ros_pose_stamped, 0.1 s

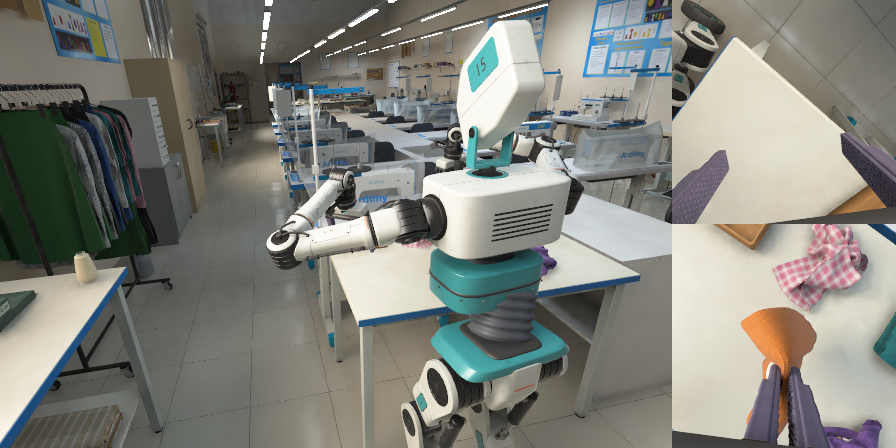R 505 -186 279, 13 -1 -99, 30 -95 5, 9. L 379 259 209, 17 -19 -97, 73 68 0, 128. Base. Camera -691 648 743, 89 -27 -37, -31 -95 -5
right_pose: {position: {x: 0.5054, y: -0.1864, z: 0.2791}, orientation: {x: 0.986, y: 0.152, z: 0.065, w: 0.013}}
right_gripper: {position: 0.0089}
left_pose: {position: {x: 0.3793, y: 0.2590, z: 0.2088}, orientation: {x: 0.395, y: 0.909, z: -0.054, w: 0.120}}
left_gripper: {position: 0.1277}
base: {forward: 0.0000, left: 0.0000, turn_left: 0.000}

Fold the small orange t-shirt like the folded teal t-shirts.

right_pose: {position: {x: 0.5072, y: -0.2044, z: 0.2811}, orientation: {x: 0.994, y: 0.083, z: 0.068, w: 0.013}}
right_gripper: {position: 0.0054}
left_pose: {position: {x: 0.3793, y: 0.2591, z: 0.2089}, orientation: {x: 0.395, y: 0.909, z: -0.054, w: 0.120}}
